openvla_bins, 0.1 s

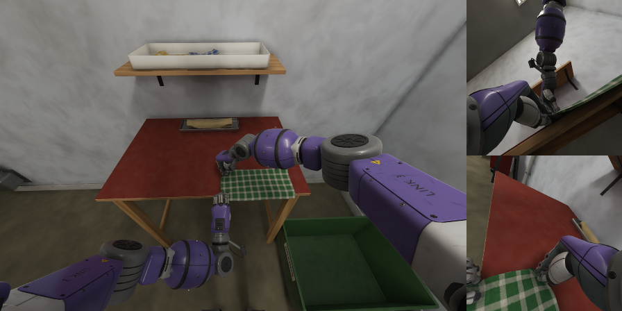R -37 74 707, 4 72 70, -78 -41 47, 0, tips 16 40 125, 25 49 125, 4 49 126, -13 47 122. L -35 167 631, -3 -46 89, 1 89 46, 0, tips 16 -41 126, 24 -53 127, 3 -50 126, -13 -47 122. Base. Head 0 46. Camera 581, 0 -70 -72

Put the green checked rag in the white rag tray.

128 123 123 128 128 130 0 128 128 128 128 128 128 128 128 128 128 128 128 127 122 124 127 130 130 0 128 128 128 128 128 128 128 128 128 128 128 128 128 128 128 128 128
